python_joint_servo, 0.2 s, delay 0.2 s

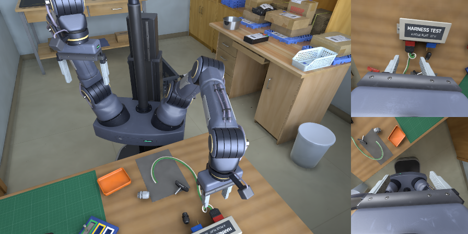R joints -49 21 -9 57 -13 115 35, 372 -63 338, 0 0 -100, 0 -100 0, 110. L joints 5 40 -4 49 -17 88 22, 590 348 99, 0 0 -100, 49 -87 0, 56. Torso joints 329. Base. Camera 973 265 697, -78 -7 -63, -10 100 1
right.servo_j([-0.849, 0.359, -0.162, 0.990, -0.234, 2.013, 0.613])
right.gripper.move(0.110)
left.servo_j([0.083, 0.706, -0.073, 0.857, -0.299, 1.532, 0.381])
left.gripper.move(0.056)
torso.move(0.329)
base.move(0.000, 0.000, 0.000)

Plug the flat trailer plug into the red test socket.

left.servo_j([0.027, 0.604, -0.075, 0.899, -0.306, 1.608, 0.410])
